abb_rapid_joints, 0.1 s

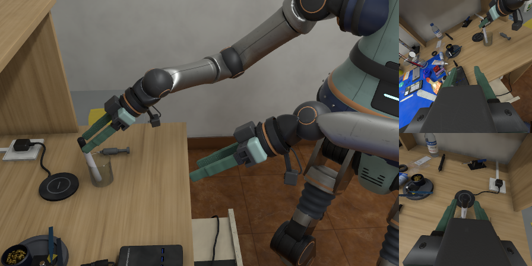R joints 11 43 0 93 10 -62 42, 538 -543 139, 64 -46 -61, -57 -82 2, 42. L joints 81 1 -98 85 -143 38 -140, 491 -217 213, 49 -68 -56, -87 -43 -24, 42. Torso joints 359. Camera 892 135 697, -60 -53 -60, -66 75 0
T_ROB_R: MoveAbsJ [11.0,43.3,-0.2,92.8,10.2,-61.9,41.5], vmax, fine, tool0;
T_ROB_R: g_MoveTo 41.6;
T_ROB_L: MoveAbsJ [80.7,0.7,-97.8,85.2,-143.2,38.4,-140.4], vmax, fine, tool0;
T_ROB_L: g_MoveTo 42.4;
Set_torso [358.6];

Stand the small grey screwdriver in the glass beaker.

T_ROB_R: g_MoveTo 44.0;
